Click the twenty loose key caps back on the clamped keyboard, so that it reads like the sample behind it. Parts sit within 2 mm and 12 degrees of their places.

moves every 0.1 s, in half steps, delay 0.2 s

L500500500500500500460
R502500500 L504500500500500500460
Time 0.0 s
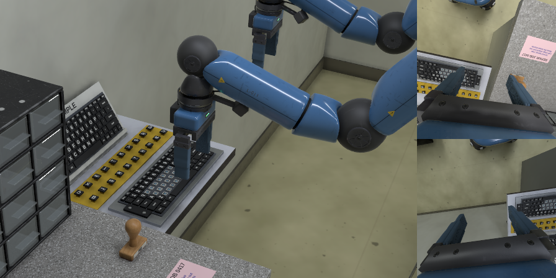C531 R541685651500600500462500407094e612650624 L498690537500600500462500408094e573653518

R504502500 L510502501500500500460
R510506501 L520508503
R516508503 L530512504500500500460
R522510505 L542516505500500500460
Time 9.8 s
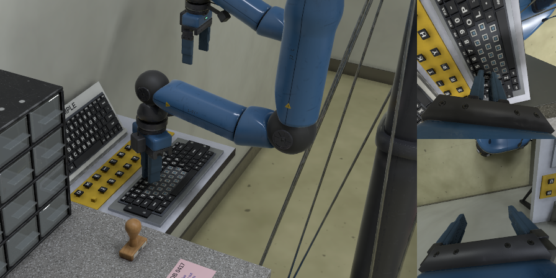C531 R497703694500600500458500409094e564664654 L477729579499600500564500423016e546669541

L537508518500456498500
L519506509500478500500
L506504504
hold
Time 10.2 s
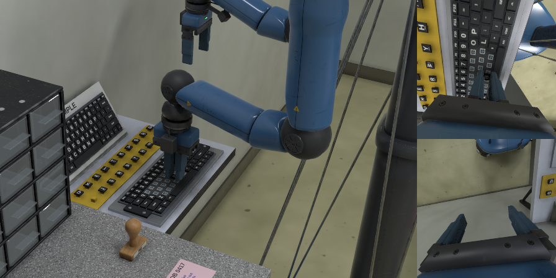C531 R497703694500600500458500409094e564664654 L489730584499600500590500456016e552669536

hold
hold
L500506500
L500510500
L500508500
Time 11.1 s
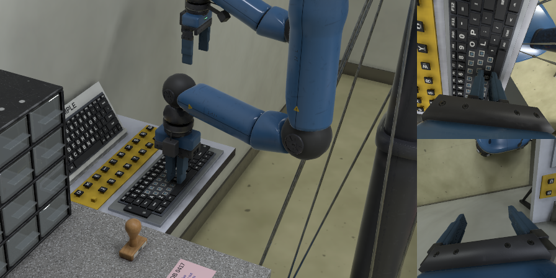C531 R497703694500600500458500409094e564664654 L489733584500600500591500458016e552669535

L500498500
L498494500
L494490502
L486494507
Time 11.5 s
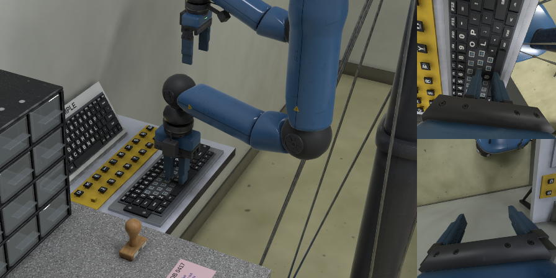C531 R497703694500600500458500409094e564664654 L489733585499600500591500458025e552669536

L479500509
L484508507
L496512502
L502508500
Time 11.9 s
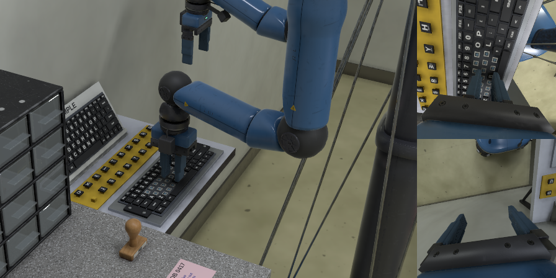C531 R497703694500600500458500409094e564664654 L486732586500600500591500458025e550669537

hold
hold
hold
L502496498
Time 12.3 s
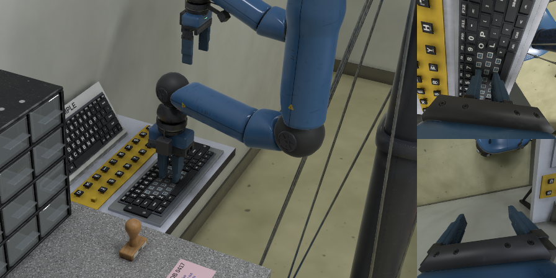C531 R497703694500600500458500409094e564664654 L485733586499600500591501458025e549669538

L498488498500504500500
L479480491500528500500
L457480485500556500500
L439484480500574500500
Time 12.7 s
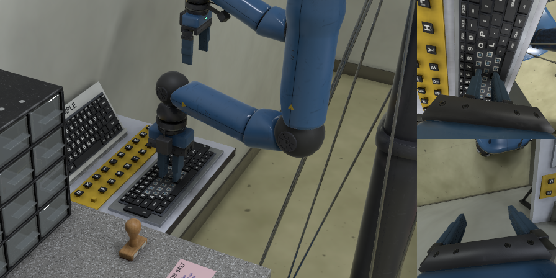C531 R497703694500600500458500409094e564664654 L485732586500600500590500457025e549669538

L426490477500582500500
L422494473500588500500
L422498473498588500500
L424500475498588502500
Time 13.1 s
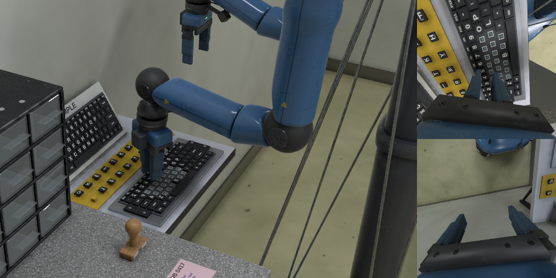C531 R497703694500600500458500409094e564664654 L472728582500600501556501417025e542669543

L426502475500588502500
L436506478500580500500
L449506483498566500500
L469504488498542502500
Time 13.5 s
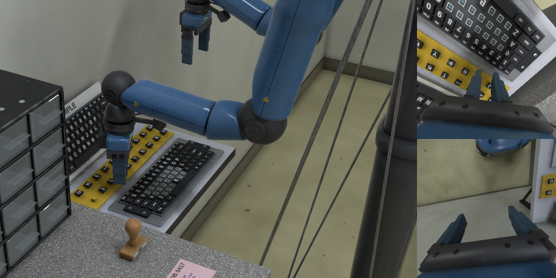C531 R497703694500600500458500409094e564664654 L455729576500600501492501400025e530668547

L486502495500520502500
L496500498500508500500
hold
hold
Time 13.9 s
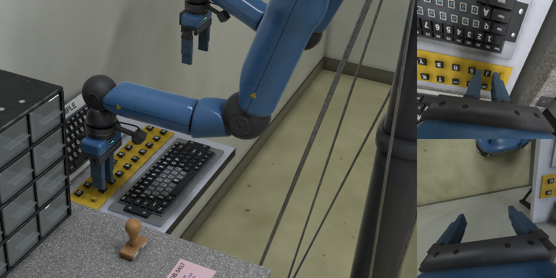C531 R497703694500600500458500409094e564664654 L447730573500600500458500409025e524666548

hold
L502514498
L504524496
L504518496
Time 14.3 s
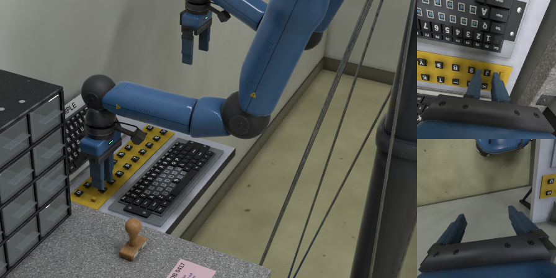C531 R497703694500600500458500409094e564664654 L447730573500600500458500409025e523666548

L502508500
hold
L500500500
L500498500500500502489
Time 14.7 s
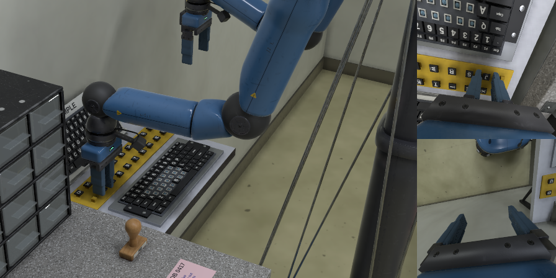C531 R497703694500600500458500409094e564664654 L448734572500600500458500409025e524666548

hold
L500500500500500500500
hold
hold
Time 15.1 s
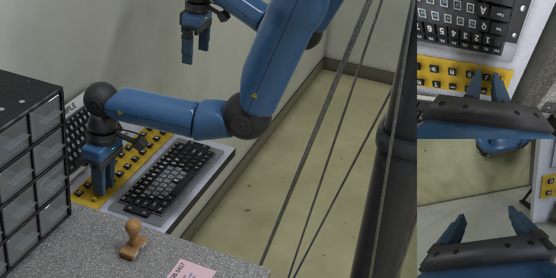C531 R497703694500600500458500409094e564664654 L448734573499600500458500409025e524667548

hold
L500498500
L500490500
L504482502
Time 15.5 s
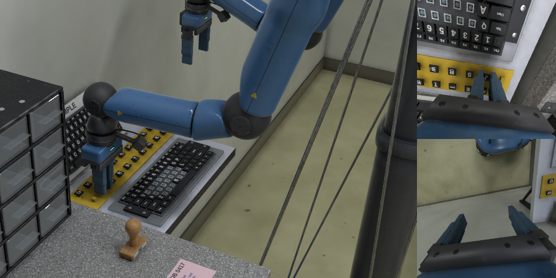C531 R497703694500600500458500409094e564664654 L448734573500600500458500409016e524666548

L525482510
L546484523
L566486534
L577490539
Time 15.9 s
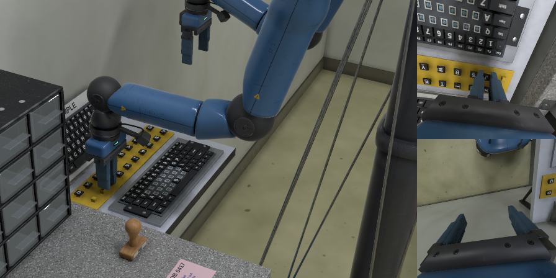C531 R497703694500600500458500409094e564664654 L451730574500600500458500409016e526667548

L581494541
L581498541
L581502541
L579506539
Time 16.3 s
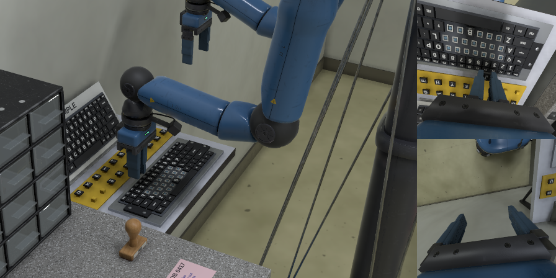C531 R497703694500600500458500409094e564664654 L468728583499600500458499409016e537669545

L566508534
L552510527
L531508518
L515506509
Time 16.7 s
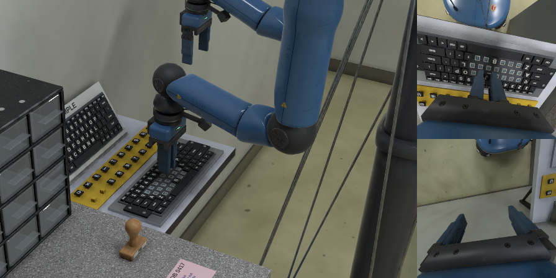C531 R497703694500600500458500409094e564664654 L484730591499600500458499409016e546669541

L506504502
hold
hold
hold
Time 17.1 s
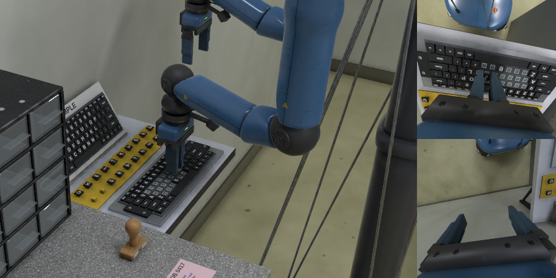C531 R497703694500600500458500409094e564664654 L488731593499600500458500409016e547669539

hold
L502504500
L504510500
L502510498
L500506500500500500509
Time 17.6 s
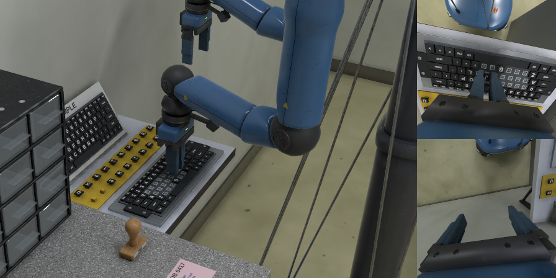C531 R497703694500600500458500409094e564664654 L488732593500600500458500409016e547669539

L500502500
hold
hold
hold
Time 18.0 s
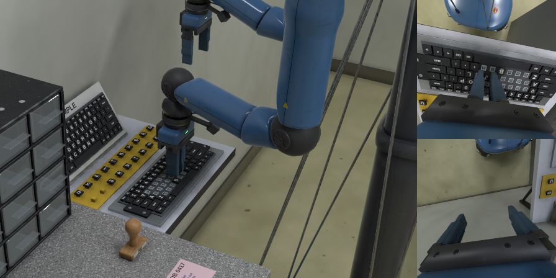C531 R497703694500600500458500409094e564664654 L488733593500600500458500409021e547669539

L502494502
L500490498
L493492488
L489498481
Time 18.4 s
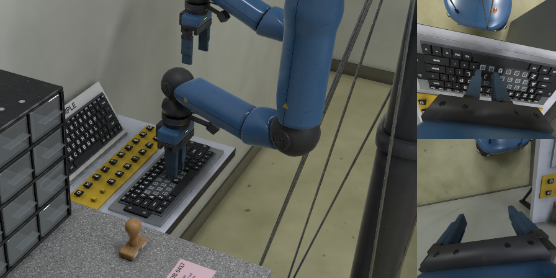C531 R497703694500600500458500409094e564664654 L488732592500600500458499409025e547669539

L491506485
L496512494
L500510500
hold
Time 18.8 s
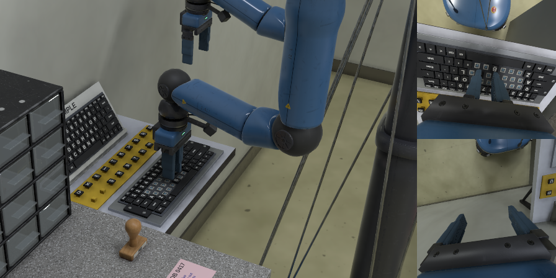C531 R497703694500600500458500409094e564664654 L486733589500600500458500409025e548669539

L500504500
hold
hold
L500496500
L496488498
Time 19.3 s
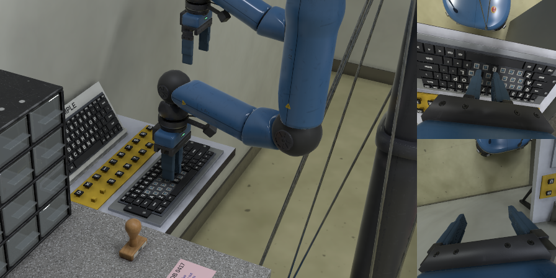C531 R497703694500600500458500409094e564664654 L486733589500600500458500409025e548669539

L474480494
L447478489
L429484485
L415490481
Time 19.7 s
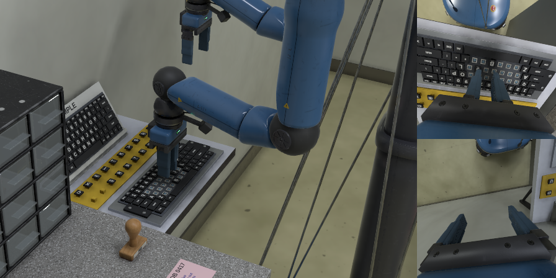C531 R497703694500600500458500409094e564664654 L482730588500600500458500409025e547669540

L409496480
L411500480
L425504481
L441506486
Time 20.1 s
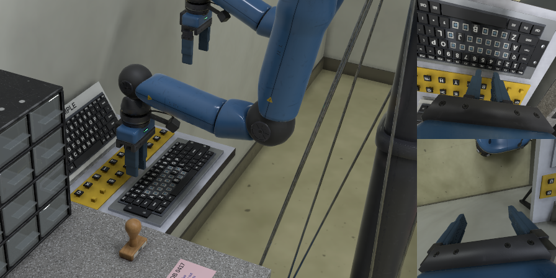C531 R497703694500600500458500409094e564664654 L463728584500600500458500409025e536669546

L463506492
L484504497
L494502498
hold
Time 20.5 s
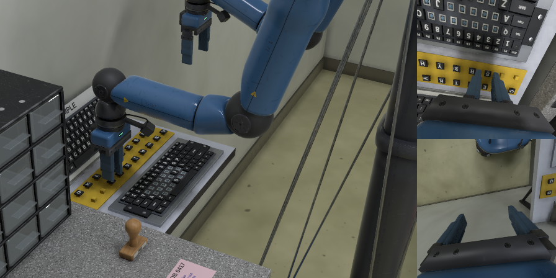C531 R497703694500600500458500409094e564664654 L452730581500600500458500409025e525667550

hold
L502512500
L502522498
L500518498
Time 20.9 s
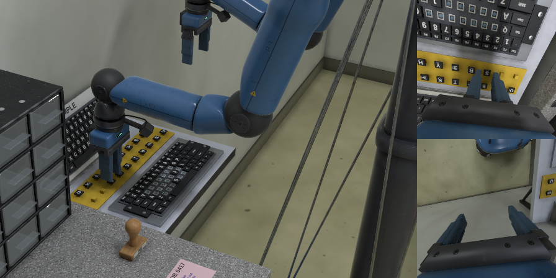C531 R497703694500600500458500409094e564664654 L451730581500600500458500409025e525667550

L500508500
hold
hold
L500500500500498500489
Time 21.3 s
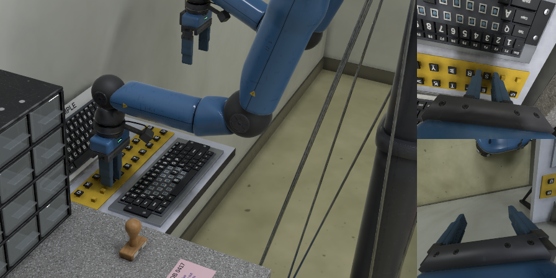C531 R497703694500600500458500409094e564664654 L451734581500600500458500409025e524666550

hold
hold
hold
hold
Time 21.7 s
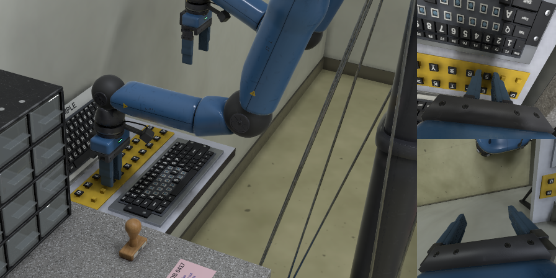C531 R497703694500600500458500409094e564664654 L451734581500600500458500409025e524666550

hold
L500498500
L500490500
L506482498
L529478488
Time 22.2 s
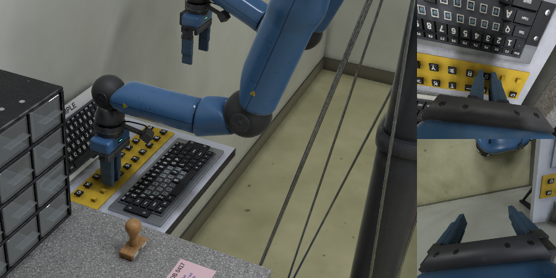C531 R497703694500600500458500409094e564664654 L451734581500600500458500409016e524666550

L555478478
L580486471
L592494466
L584504468
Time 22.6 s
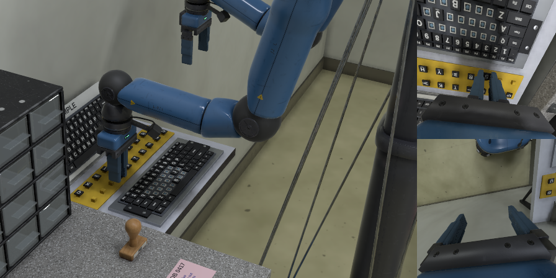C531 R497704694500600500458500409094e564664654 L457729579500600500458500409016e531668547

L564510474
L539512485
L518510493
L506506498
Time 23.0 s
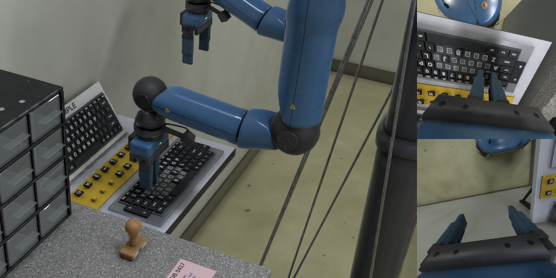C531 R497703694500600500458500409094e564664654 L475729572499600500458500409016e548669539

hold
L500500500500502500500
hold
hold
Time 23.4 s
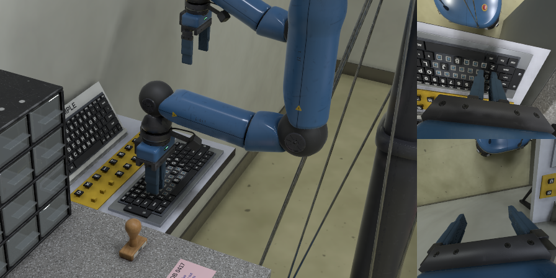C531 R497703694500600500458500409094e564664654 L478731571500600500458500409016e551669538

L500504500500498500500
L500510502
L500510502
L498506500500500500509
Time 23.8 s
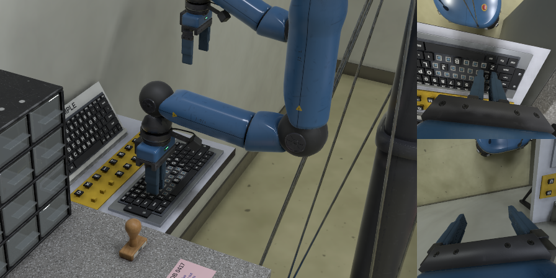C531 R497703694500600500458500409094e564664654 L478731571500600500458500409016e551669538

hold
L500500500
hold
hold
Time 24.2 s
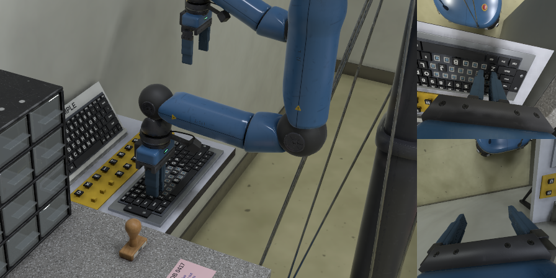C531 R497703694500600500458500409094e564664654 L478733571500600500459500409016e550669539

hold
hold
L502494502
L504490506
L507494514
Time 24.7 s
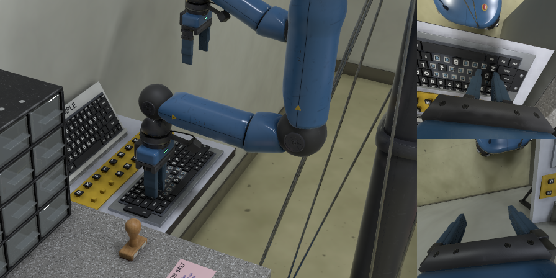C531 R497703694500600500458500409094e564664654 L477733571500600500459500409025e550669539

L511500519
L507506514
L502512504
L500508500
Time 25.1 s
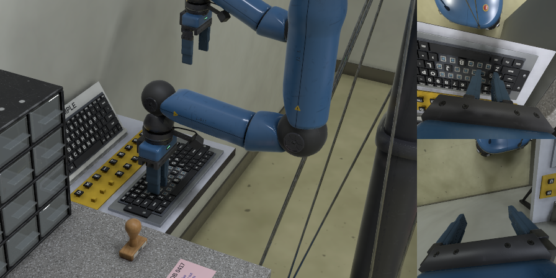C531 R497703694500600500458500409094e564664654 L479732574500600500459500409025e551669538

hold
hold
L500496500
L496486502
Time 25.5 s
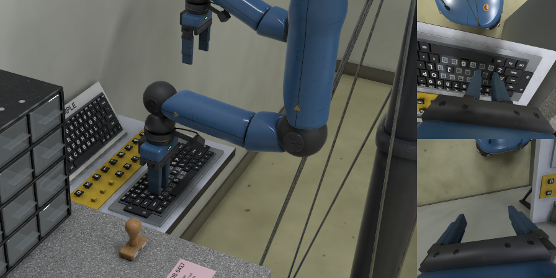C531 R497703694500600500458500409094e564664654 L479733575499600500458500409025e550669538

L475478516
L450476531
L429484545
L417494551
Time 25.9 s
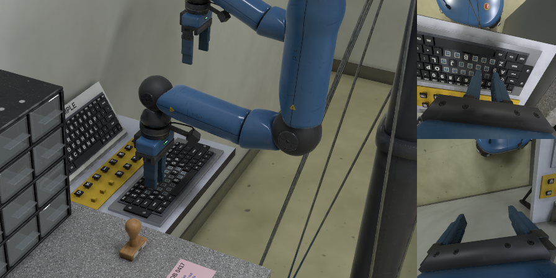C531 R497703694500600500458500409094e564664654 L475730577500600500459500409025e548669539

L425502547
L442506538
L465506522
L485504509
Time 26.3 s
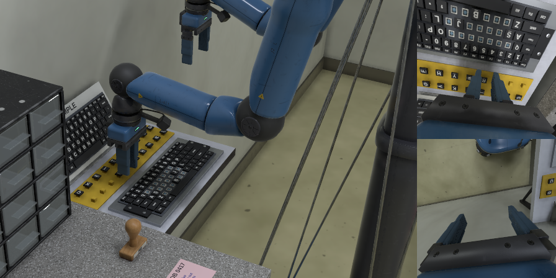C531 R497703694500600500458500409094e564664654 L459729588500600500459500409025e531668549

L496502502
hold
hold
hold
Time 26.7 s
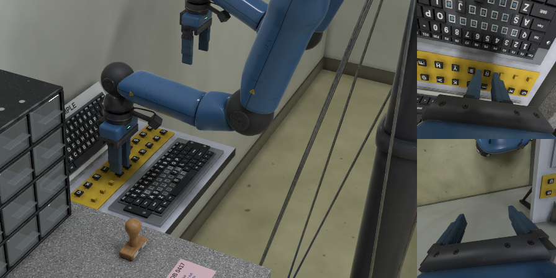C531 R497703694500600500458500409094e564664654 L455730590500600500459500409025e525666552

hold
hold
L500512498
L500522498
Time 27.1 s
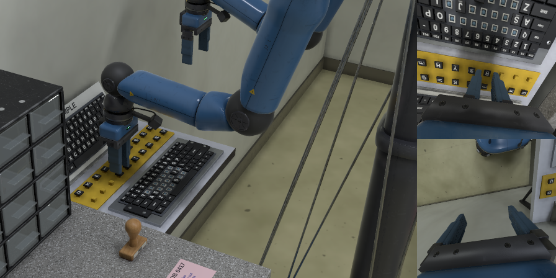C531 R497703694500600500458500409094e564664654 L455730590500600500458500409025e526667552

L500518498
L498508500
L500502500
hold
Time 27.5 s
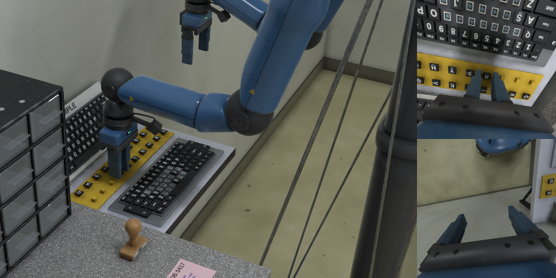C531 R497703694500600500458500409094e564664654 L455734589500600500459500409025e525666552

L502500500500500500489
hold
hold
hold
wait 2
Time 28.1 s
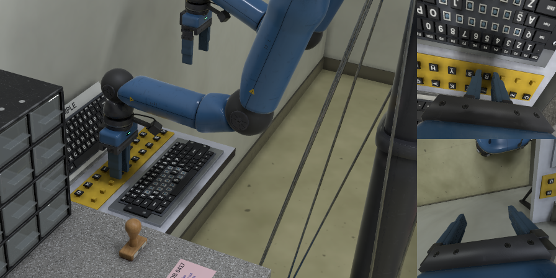C531 R497703694500600500458500409094e564664654 L455734590500600500459500409018e525666552

L500498500
L500490500
L508482495
L541476483
L574476469
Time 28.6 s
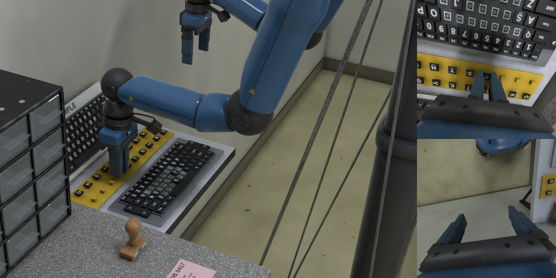C531 R497703694500600500458500409094e564664654 L455733590500600500459500409016e525666552

L588490464
L586502466
L559510476
L527512488
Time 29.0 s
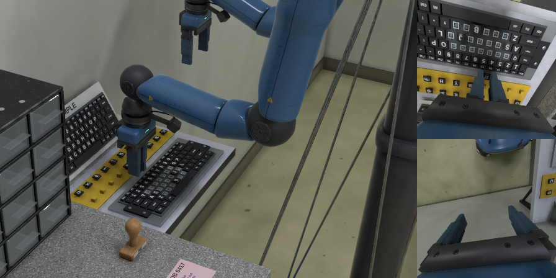C531 R497703694500600500458500409094e564664654 L468729584500600500458500409016e538669545

L508508495
hold
L500500500
hold
